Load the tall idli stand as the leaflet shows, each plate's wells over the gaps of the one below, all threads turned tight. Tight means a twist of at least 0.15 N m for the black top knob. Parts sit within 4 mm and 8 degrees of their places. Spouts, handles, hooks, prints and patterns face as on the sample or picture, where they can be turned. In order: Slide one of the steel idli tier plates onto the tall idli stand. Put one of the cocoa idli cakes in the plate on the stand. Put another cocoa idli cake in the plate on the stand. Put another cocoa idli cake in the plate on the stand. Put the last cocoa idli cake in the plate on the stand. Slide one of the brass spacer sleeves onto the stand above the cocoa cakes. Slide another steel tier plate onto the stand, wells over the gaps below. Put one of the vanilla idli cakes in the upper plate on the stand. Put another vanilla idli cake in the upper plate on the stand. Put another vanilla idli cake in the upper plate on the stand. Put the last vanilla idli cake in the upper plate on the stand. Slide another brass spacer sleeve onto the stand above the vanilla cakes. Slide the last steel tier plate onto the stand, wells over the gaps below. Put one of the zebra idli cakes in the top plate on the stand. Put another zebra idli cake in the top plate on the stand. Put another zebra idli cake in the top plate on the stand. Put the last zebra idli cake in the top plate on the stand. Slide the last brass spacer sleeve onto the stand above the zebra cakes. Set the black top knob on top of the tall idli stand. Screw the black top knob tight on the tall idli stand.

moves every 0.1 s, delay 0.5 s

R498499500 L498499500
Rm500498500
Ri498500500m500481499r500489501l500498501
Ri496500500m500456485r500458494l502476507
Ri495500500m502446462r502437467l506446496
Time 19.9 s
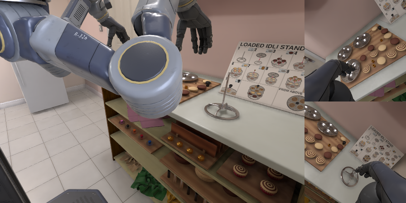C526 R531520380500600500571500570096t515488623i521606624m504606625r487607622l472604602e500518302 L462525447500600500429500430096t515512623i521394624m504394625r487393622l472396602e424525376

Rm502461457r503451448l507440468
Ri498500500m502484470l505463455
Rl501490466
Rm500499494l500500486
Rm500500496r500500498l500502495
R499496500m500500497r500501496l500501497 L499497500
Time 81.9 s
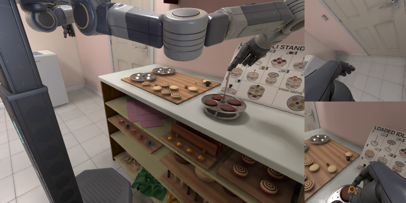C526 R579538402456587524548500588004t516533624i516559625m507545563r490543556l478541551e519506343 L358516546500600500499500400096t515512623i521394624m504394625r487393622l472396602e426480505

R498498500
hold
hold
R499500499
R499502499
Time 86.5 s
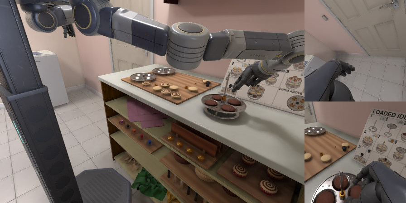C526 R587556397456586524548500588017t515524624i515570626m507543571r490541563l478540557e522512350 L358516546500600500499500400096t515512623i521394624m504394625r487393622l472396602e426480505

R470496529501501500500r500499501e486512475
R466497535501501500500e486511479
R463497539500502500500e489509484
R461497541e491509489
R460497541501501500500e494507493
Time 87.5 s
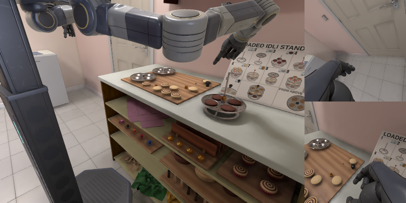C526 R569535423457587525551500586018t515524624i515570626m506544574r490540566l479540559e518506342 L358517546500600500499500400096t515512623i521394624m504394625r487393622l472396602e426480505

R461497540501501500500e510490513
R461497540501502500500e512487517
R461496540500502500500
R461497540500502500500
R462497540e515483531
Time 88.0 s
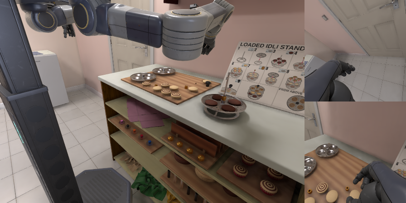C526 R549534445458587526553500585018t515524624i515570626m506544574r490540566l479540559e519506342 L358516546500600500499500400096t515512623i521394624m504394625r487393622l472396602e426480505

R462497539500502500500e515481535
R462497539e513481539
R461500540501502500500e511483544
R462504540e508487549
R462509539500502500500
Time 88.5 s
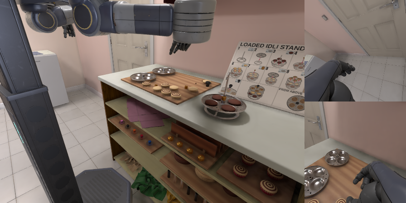C526 R528533468459587527555500583018t515524624i515570626m506544574r490540566l479540559e525499352 L358517546500600500499500400096t515512623i521394624m504394625r487393622l472396602e426480505

R464517536500503500500
R468526533
R472534529501502500500e497519543
R477541523501503500500e495526536 Le500501500
R483546516e494533526
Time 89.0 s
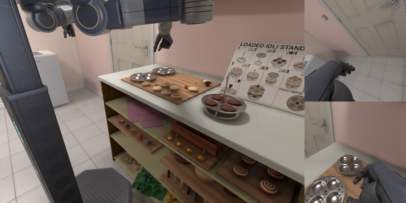C526 R507534491459587528557500582018t515524624i515570626m506544574r490540566l479540559e532489375 L358517546500600500499500400096t515512623i521394624m504394625r487393622l472396602e426480505

R489548509500502500500e493535518
R494544505e493533511
R497532502e495525504
R499520499500501500500e496516502
R500509498e498507501
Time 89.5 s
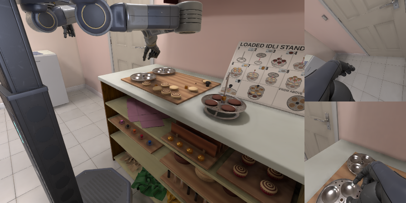C526 R492552508460587530561500580018t515524624i515570626m506544574r490540566l479540559e532496399 L358517547500600500499500400096t515512623i521394624m504394625r487393622l472396602e426480505

Re499502501
R500499499
hold
hold
hold
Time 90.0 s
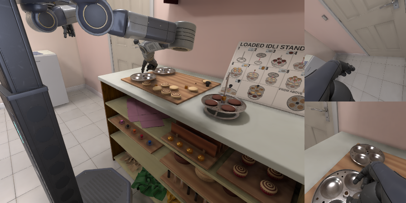C526 R490570510461587531562500578018t515524624i515570626m506544574r490540566l479540559e529511404 L358517546500600500499500400096t515512623i521394624m504394625r487393622l472396602e426480505

R500499499
R501499498
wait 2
R499500499
R497504501
R495509502
R494511503
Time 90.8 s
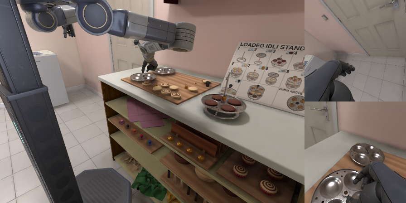C526 R490570510461587531562500578018t515524624i515570626m506544574r490540566l479540559e529512404 L358517546500600500499500400096t515512623i521394624m504394625r487393622l472396602e426480505

R494512504
R494511503e496507507
R495509502e497505506
Re498504503
R498501499
hold
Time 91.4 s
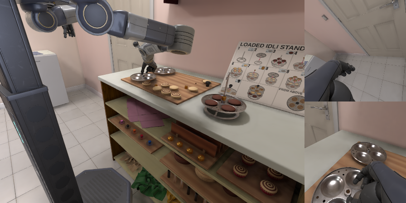C526 R489574511461587531562500578018t515524624i515570626m506544574r490540566l479540559e528514405 L358517546500600500499500400096t515512623i521394624m504394625r487393622l472396602e426480505

hold
Rt501504500i500495500
Rt500505500i500494500
Ri500494499
Rt500504500i500493499
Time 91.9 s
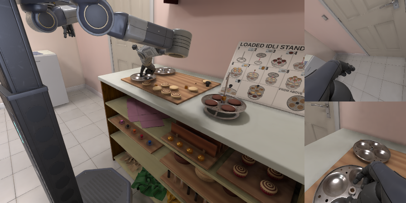C526 R487578512461587531562500578018t515524624i515570626m506544574r490540566l479540559e526517407 L358517546500600500499500400096t515512623i521394624m504394625r487393622l472396602e426480505

Rt500504500i500495500
Ri500496500
Rt500501499i500499499
Rt501507498i501493498m500500498r500500498l500500499
Rt501512496i502489496m500500497r500500497l500500497
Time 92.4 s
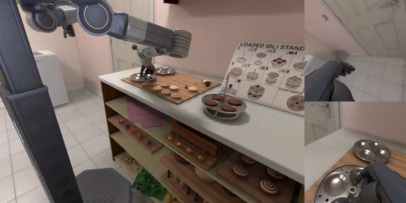C526 R487578512461587531562500578010t515528624i515564625m506544574r490540566l479540559e526518407 L358517546500600500499500400096t515512623i521394624m504394625r487393622l472396602e426480505

Rt501513496i502488496m500500497r500500497
Rt501514496i502488496m500500497r500500497l501501498
R500499499i502488496m500500497r500500497l501501498
Rm500500497r500500497l501501498
Rm500500497r500500497l500500498
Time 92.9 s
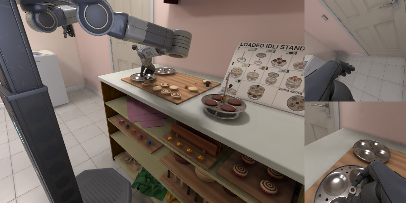C526 R487578512461587531562500578007t515530624i516561625m506544574r490540566l479540559e526518407 L358517546500600500499500400096t515512623i521394624m504394625r487393622l472396602e426480505

hold
R500498499m500500497r500501497l500500498
R500490499
R500480498m500500497l500501498e504486501
R501467496e507477498
R505457493m500501498r500501499e508470495
R512456484e510468484
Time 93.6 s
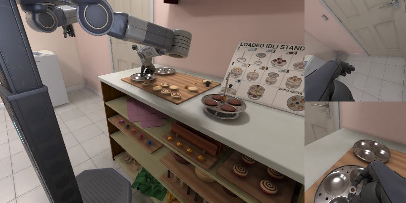C526 R487578512461587531562500578005t515531624i516560625m506544567r490540559l479541554e526518407 L358517546500600500499500400096t515512623i521394624m504394625r487393622l472396602e426480505

R520460475e511467472
R527469466500499500500r499501499e510473459
R532479461e507479451
R534485459500499500500e503481449 Le501500499
R534488459500498500500e498481449
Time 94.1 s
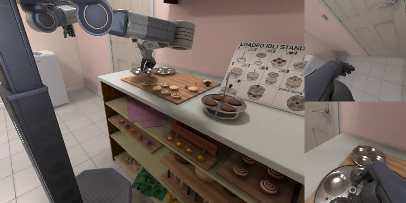C526 R488564511461587531562500578006t515532624i516560625m506545564r490541557l478542551e529508405 L358517547500600500499500400096t515512623i521394624m504394625r487393622l472396602e426480505

R534488459e494483449
R534488459e490487452
R534487459500499500500e487496453
R533488459e485506456
R534488459e484512460 Le501500499
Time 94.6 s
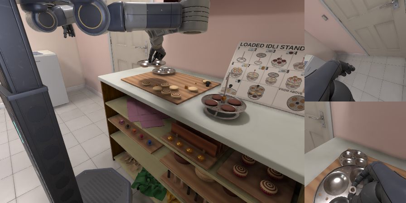C526 R503550493461587531562500579006t515532624i516560625m506546563r490542556l478542551e533495382 L358517546500600500499500400096t515512623i521394624m504394625r487393622l472396602e426480505

R534488459500498500500e482514464
R534488460e483515469
R533488460t502513497r500501500e484513475
R533488459500499500500e486510481
R533488459e487509484
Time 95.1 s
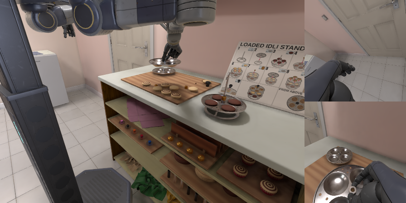C526 R522543470461587530560500580006t515532624i516560625m506546563r490542556l478542551e527490355 L358516546500600500499500400096t515512623i521394624m504394625r487393622l472396602e426480505

R533488459499498500500e490507488
R534489459e493504492
R534491459500499500500e496504496
R534492460500499500500e498501498
R534495459e501500501
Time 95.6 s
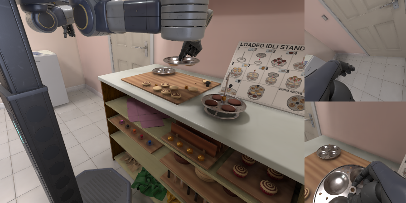C526 R541537448460587530559500581006t515532624i516560625m506546563r490543556l478542551e517497338 L358517546500600500499500400096t515512623i521394624m504394625r487393622l472396602e426480505

R534497459e505501505
R532498461500499500500e506500507
R529500464e508498509
R523501472500499499500e508497509
R515502480
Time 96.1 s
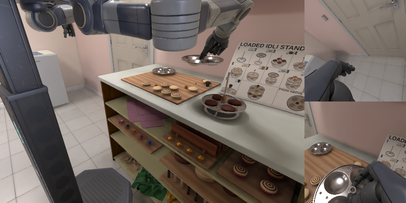C526 R560532425459586529557500582006t516532624i516560625m506546563r490543556l478542551e512500334 L358516546500600500499500400096t515512623i521394624m504394625r487393622l472396602e426480505

R507504489
R502507495499500500500
hold
R499501500
hold
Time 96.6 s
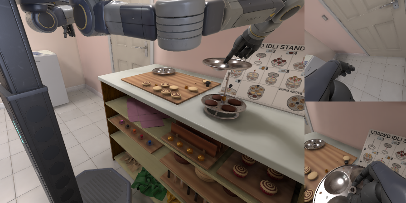C526 R577532404458586529556499583006t516532624i516560625m506546563r490543556l478542551e515500337 L358516546500600500499500400096t515512623i521394624m504394625r487393622l472396602e426480505

hold
R498498500
hold
R497498500
R497498501
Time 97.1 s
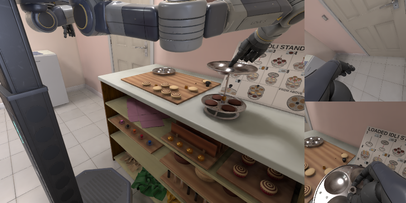C526 R580534401458587528556500583006t516532624i516560625m506546563r490543556l478542551e516501338 L358516546500600500499500400096t515512623i521394624m504394625r487393622l472396602e426480505

hold
R498498500
hold
hold
R498500499
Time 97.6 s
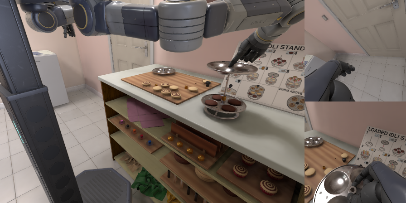C526 R579534402458587528556500583006t516532624i516560625m506546563r490543556l478542551e516501338 L358516546500600500499500400096t515512623i521394624m504394625r487393622l472396602e426480505

R499502498
R499503499
R498504500
R498504500
R498503499
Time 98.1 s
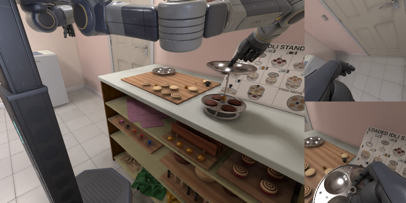C526 R579534402458587528556500583006t516532624i516560625m506546563r490543556l478542551e516501338 L358516546500600500499500400096t515512623i521394624m504394625r487393622l472396602e426480505

R499501500
R499500500
hold
hold
R498503500
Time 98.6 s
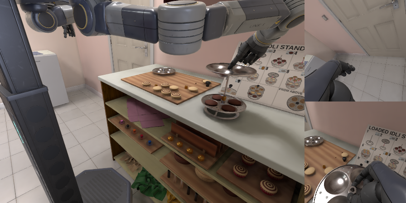C526 R579536401458587528556500583006t516532624i516560625m506546563r490543556l478542551e516502338 L358516546500600500499500400096t515512623i521394624m504394625r487393622l472396602e426480505

R498509500500499500500
R498514500500498500500
R498517500500498500500
R499522500500497500500e501508505
R499527500500496500500e503510508
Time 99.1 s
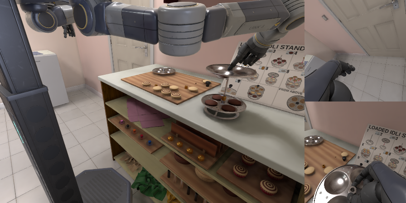C526 R579538401458587528556500583006t516532624i516560625m506546563r490543556l478542551e516503338 L358516546500600500499500400096t515512623i521394624m504394625r487393622l472396602e426480505

R499528500500496499500e503511508
R498527500500497499500
R498521500500498500500
R498514500500498500500
R498508500
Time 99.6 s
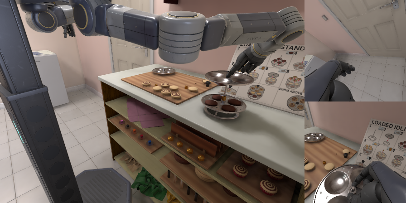C526 R579547401457586526553500585006t516532624i516560625m506546563r490543556l478542551e516507340 L358516546500600500499500400096t515512623i521394624m504394625r487393622l472396602e426480505

R499505500
R499502499
hold
hold
hold
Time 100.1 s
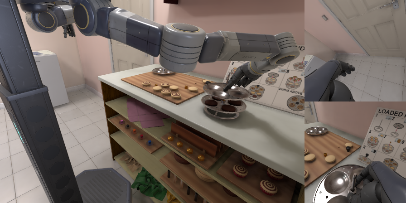C526 R579560402456587524548500588006t516532624i516560625m506546563r490543556l478542551e518513343 L358516546500600500499500400096t515512623i521394624m504394625r487393622l472396602e426480505

R498499500t500507498i501494498
Rt500501500i500499500
Rt500498500i500501500
Rt500497500i500502500
Rt500496500i500503500
Ri500503500
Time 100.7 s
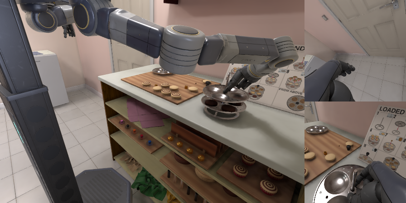C526 R579562401456587524548500588006t516532624i516560625m506546563r490543556l478542551e518514344 L358516546500600500499500400096t515512623i521394624m504394625r487393622l472396602e426480505

Ri500503500m500499503r500499502l500499501
Rm500499504r500497504l501497503
Ri499502500m500499507r500498506l501498505
Rm500500505r500499505l500499503
Rm500501504r500500504l500500502
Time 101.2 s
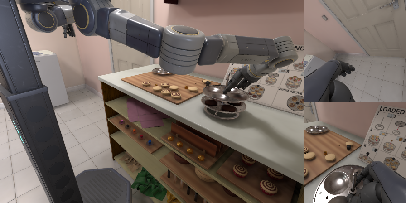C526 R579562402456587524548500588011t516528625i516563625m506546563r490543556l478542551e518514344 L358516546500600500499500400096t515512623i521394624m504394625r487393622l472396602e426480505

Rm500500502r500499503l500500502
Rm500500502r500500502
Rm500500502r500500502l501500502
Rl501500502
Rm500500502
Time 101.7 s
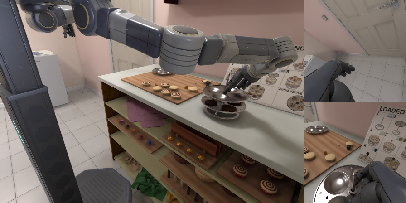C526 R579562402456587524548500588014t515527625i515567625m506544570r490540562l478539556e518514344 L358516546500600500499500400096t515512623i521394624m504394625r487393622l472396602e426480505

Rl500500501
R499499500m500499501
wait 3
R499491499t500492500i500508500
R499481499t500483500i500516500
R498469500t500479500i500521500
R497461503e502480496
R493463514499500499500e501481496
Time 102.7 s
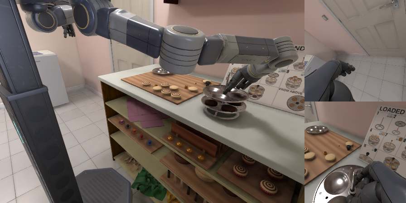C526 R579562402456587524548500588014t515527625i515567625m507543574r490540566l478539559e518514344 L358516546500600500499500400096t515512623i521394624m504394625r487393622l472396602e426480505

R488474527498500497500e501486497
R485493538498500496500
R483510544498500495500
R482518546498500495500
R482519546498500495500e505505509
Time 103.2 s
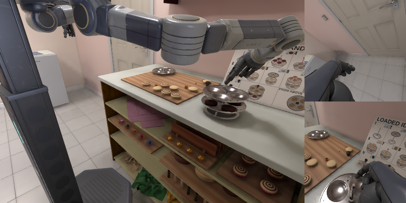C526 R579548403457587524548500588046t515505625i515589625m507543574r490540566l478539559e518508342 L358516546500600500499500400096t515512623i521394624m504394625r487393622l472396602e426480505

R482518546498500495500e508502513
R482518545498500495500e509501515
R482520545498500494500
R483522542497500494500
R486527534497500495500
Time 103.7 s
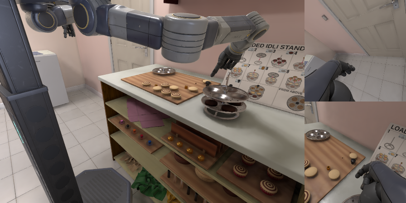C526 R571549425464591519548500588048t516504625i515590625m507543574r490540566l478539559e519507342 L358517546500600500499500400096t515512623i521394624m504394625r487393622l472396602e426480505

R490530524498501495500
R493525513499501496500e503506510
R496517504499500497500
R499509500
hold
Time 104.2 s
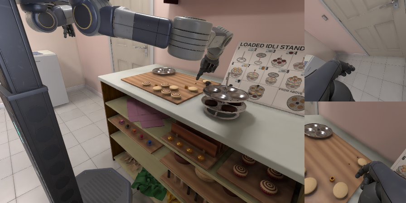C526 R563561449473595514547500588048t516504625i515590625m507543574r490540566l478539559e524508351 L358517546500600500499500400096t515512623i521394624m504394625r487393622l472396602e426480505

hold
hold
hold
R498503500t499503500i500496500
R496508500t499504500i500495500
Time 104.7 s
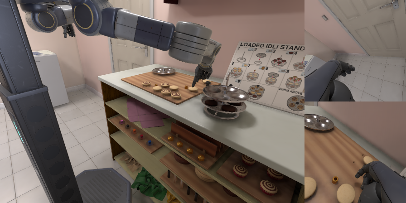C526 R561572454477597512548500588048t516504625i515590625m507543574r490540566l478539559e525511356 L358516546500600500499500400096t515512623i521394624m504394625r487393622l472396602e426480505

R496512500i500495500
R496513501t500503500i500495500
R496512501t500503500i500495500
R496509501t500503500i500495500
R497505500t500503500i500495500
Rt500503500i500495500
Rt500503500i500495500
